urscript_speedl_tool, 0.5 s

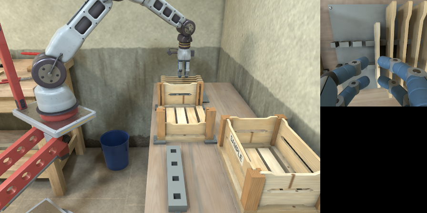R 120 401 1167, -1 100 9, 1 -9 100, 13, tips 18 -14 146, 18 14 146, -18 14 146, -18 -15 146. Base. Camera 522, -1 46 89, 100 1 0

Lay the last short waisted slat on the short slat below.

speedl(in_tool([-0.002, 0.016, 0.061, -0.01, -0.01, 0.00]), a=5)
rq_move(230)
set_thumb([0.000, 0.000, 0.000])
set_index([0.000, 0.000, 0.000])
set_middle([0.000, 0.000, 0.000])
set_ring([0.000, 0.000, 0.000])
set_base([0.000, 0.000, 0.000])
